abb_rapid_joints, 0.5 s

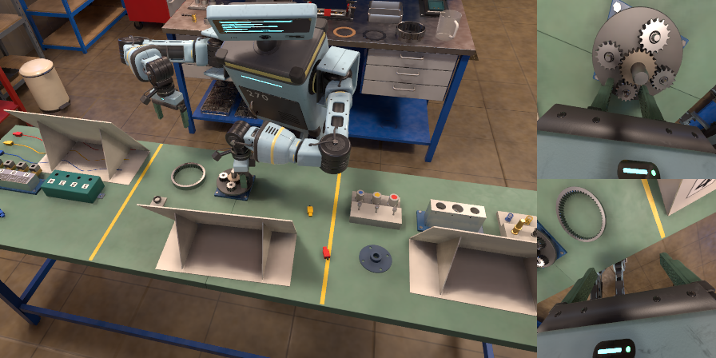R joints 126 61 -82 128 104 -100 68, 387 -258 176, 1 0 -100, 0 -100 0, 110. L joints 109 26 -88 111 84 -92 21, 429 66 46, 0 1 -100, -90 -44 0, 44. Torso joints 406. Base. Camera 1221 633 1055, -60 -35 -72, -48 88 -3
T_ROB_R: MoveAbsJ [126.4,60.9,-82.1,127.8,103.6,-99.6,68.4], vmax, fine, tool0;
T_ROB_R: g_MoveTo 110.0;
T_ROB_L: MoveAbsJ [109.3,25.5,-87.7,111.0,83.6,-91.9,21.4], vmax, fine, tool0;
T_ROB_L: g_MoveTo 43.9;
Set_torso [406.5];
Set_base [0.0,0.0,0.0];

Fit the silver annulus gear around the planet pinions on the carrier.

T_ROB_R: MoveAbsJ [121.1,47.9,-85.0,119.3,96.1,-95.0,71.8], vmax, fine, tool0;
T_ROB_R: g_MoveTo 68.5;
T_ROB_L: MoveAbsJ [114.9,31.4,-81.1,116.1,92.3,-98.2,20.9], vmax, fine, tool0;
Set_base [0.1,-0.1,0.0];
